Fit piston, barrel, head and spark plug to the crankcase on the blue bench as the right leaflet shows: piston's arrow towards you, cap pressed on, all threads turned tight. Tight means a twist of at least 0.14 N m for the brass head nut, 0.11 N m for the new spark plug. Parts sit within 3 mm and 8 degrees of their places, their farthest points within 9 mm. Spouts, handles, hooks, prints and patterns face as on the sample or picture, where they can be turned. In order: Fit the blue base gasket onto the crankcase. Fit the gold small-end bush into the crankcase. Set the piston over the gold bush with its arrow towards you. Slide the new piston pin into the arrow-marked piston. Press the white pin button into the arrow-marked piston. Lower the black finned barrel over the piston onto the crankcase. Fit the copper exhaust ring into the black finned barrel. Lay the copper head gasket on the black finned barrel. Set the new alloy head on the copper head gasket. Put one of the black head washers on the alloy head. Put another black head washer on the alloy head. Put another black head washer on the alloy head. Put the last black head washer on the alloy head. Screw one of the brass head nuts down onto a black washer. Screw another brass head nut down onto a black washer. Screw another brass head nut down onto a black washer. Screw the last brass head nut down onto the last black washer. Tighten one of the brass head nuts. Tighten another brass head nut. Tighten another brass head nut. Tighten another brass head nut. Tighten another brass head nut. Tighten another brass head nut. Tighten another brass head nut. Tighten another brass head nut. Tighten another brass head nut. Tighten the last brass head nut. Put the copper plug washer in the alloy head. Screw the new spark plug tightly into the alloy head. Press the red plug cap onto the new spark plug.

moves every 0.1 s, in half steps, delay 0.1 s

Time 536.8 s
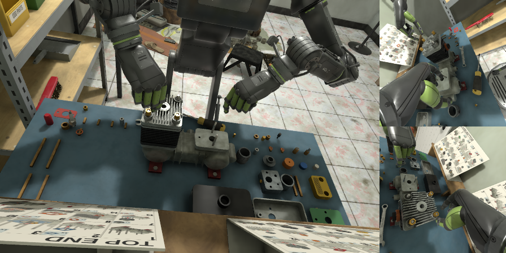C547 R491602358500600500574500433011t515528625i515566625m507543572r490540565l478539558e415551422 L555620380500600501595499531039t515490624i515416625m507457574r490460566l479461560e640598420

hold
Re500514498
Re502534498 Le500502500
Re502544500
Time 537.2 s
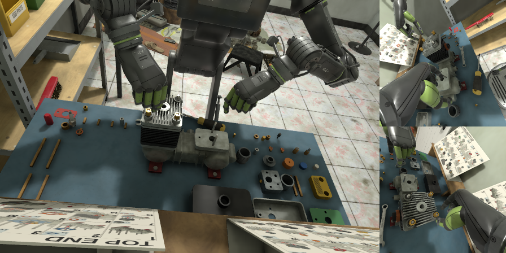C547 R492602358500600500574500433012t515528625i515566625m506543574r490540566l479539560e415552422 L555620380500600501595499531039t515490624i515416625m507457574r490460566l479461560e640598419

Re506544497
Re504540499
Re506542499
R502496502500500500500e511546496
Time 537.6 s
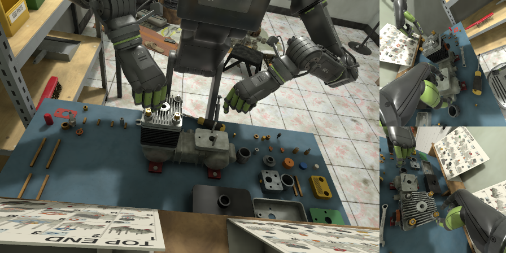C547 R491602358500600499574500433012t515528625i515566625m506543574r490540566l479539560e415563422 L555620380500600501595499531039t515490624i515416625m507457574r490460566l479461560e640598419

Re513546495
Re514546497
R503500504e516546497
Re520550496
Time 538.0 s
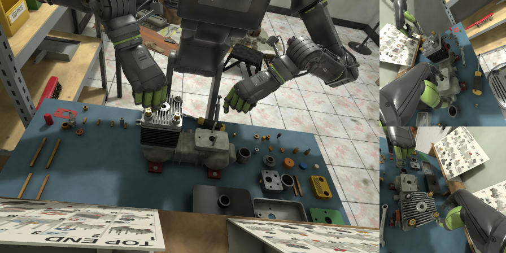C547 R491602358500600500574500433012t515528625i515566625m506543574r490540566l479539560e417571422 L555620380500600501595499531039t515490624i515416625m507457574r490460566l479461560e640598420

Re524552495
Re527554495
Re526546495
hold
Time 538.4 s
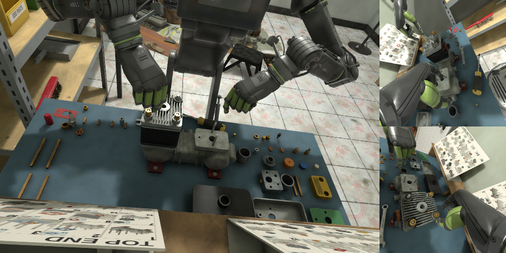C547 R491602358500600500574499433012t515528625i515566625m506543574r490540566l479539560e422582422 L555620380500600501595499531039t515490624i515416625m507457574r490460566l479461560e640598420

hold
hold
R499498472500510500500i500501500
R495502444500522500500
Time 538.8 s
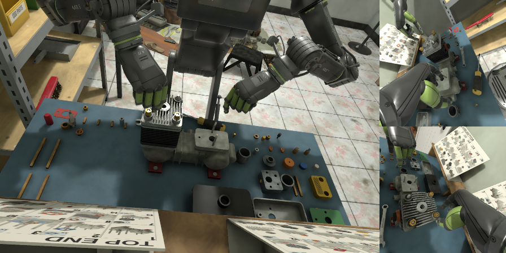C547 R491602355500600499572499430012t515528625i515566625m506543574r490540566l479539560e424585420 L555620381500600501595499531039t515490624i515416625m507457574r490460566l479461560e640598420

R483514442500534500500
R465528458500542500500
R448542496500540500500
R439548530498538500500
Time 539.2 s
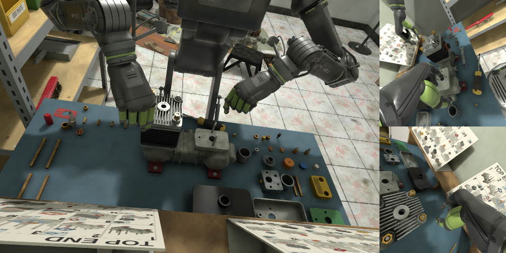C547 R484609346501600501550500413012t515528625i515567625m506544574r490540566l479539560e425587421 L556620380500600501595500531039t515490624i515416625m507457574r490460566l479461560e640598420

R434552550498536502500
R436554556500532502500
R437554555500532500500
R439552553500532500500
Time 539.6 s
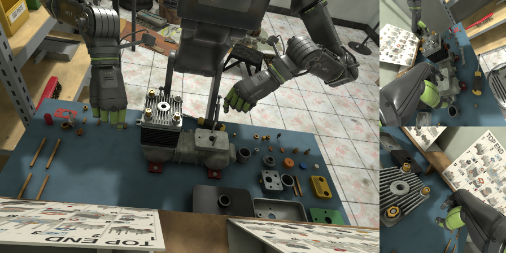C547 R470621357500600500525500403012t515528625i515567625m506544574r490540566l479539560e415586439 L555620381500600501595499531039t515490624i515416625m507457574r490460566l479461560e640598420

R439552555500532500500
R438552557500532500500
R441550563500534502500
R444546566500534502500
